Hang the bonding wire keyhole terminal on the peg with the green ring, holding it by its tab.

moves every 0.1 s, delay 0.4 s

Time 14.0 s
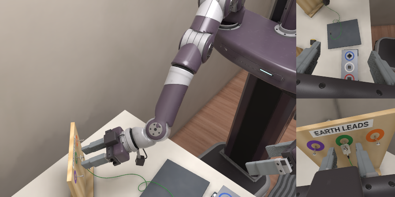C543 R456668366409537485484500599040e538607426 L566638346441573535572527564094e614539363

R527488506
R516493504
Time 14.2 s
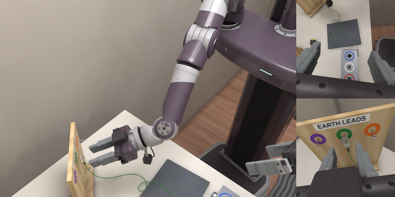C543 R463667367409537485483500599040e542602426 L566638346441573535572527564094e614539363

hold
hold
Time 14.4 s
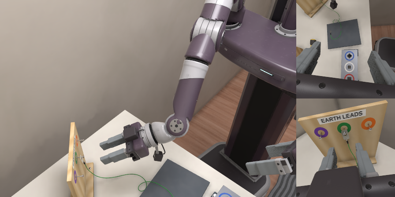C543 R472665369409537484483500599040e547597427 L566638346441573535572527564094e614539363

hold
hold
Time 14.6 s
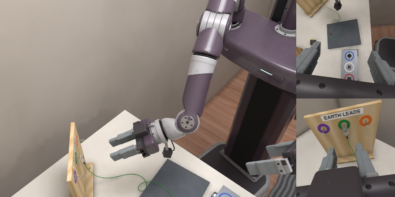C543 R477662370409537484483500599040e549595427 L566638346441573535572527564094e614539363

hold
hold
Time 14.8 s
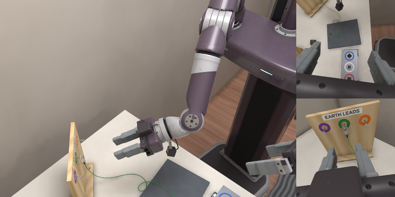C543 R477662370408537485484500599040e549595427 L566638346441573535572527564094e614539363

hold
hold
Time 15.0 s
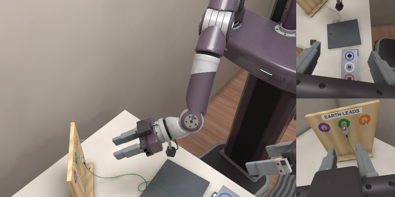C543 R477662370408537485484500599040e549595427 L566638346441573535572527564094e614539363

hold
hold
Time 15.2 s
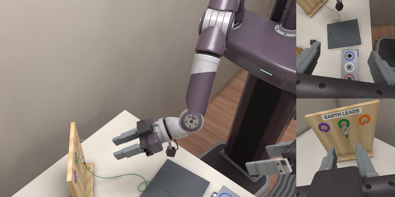C543 R477662370408537485484500599040e549595427 L566638346441573535572527564094e614539363

hold
hold
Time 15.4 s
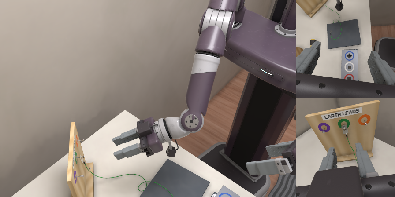C543 R477662370408537485484500599040e549595427 L566638346441573535572527564094e614539363

hold
hold
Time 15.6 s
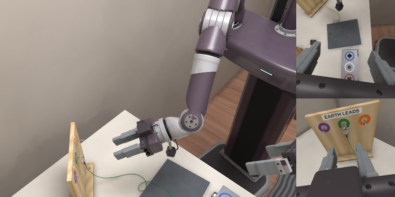C543 R477662370408537485484500599040e549595427 L566638346441573535572527564094e614539363

done
